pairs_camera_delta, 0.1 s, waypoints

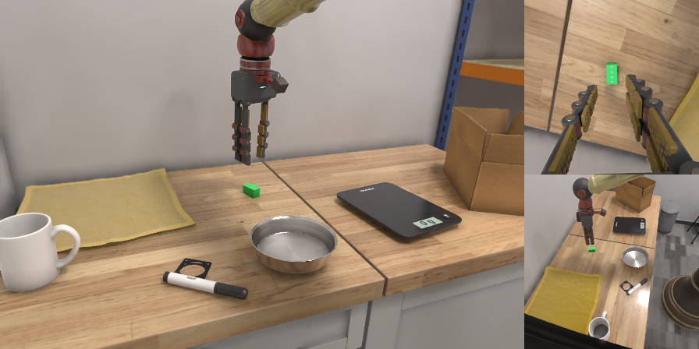R -23 -52 879, -4 91 42, -75 25 -61, 40. Camera 390, 2 -93 -37

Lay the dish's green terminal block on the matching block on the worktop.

position x=+1 y=-22 z=-10 rotation rx=-0.3 ry=+0.1 rz=-0.1
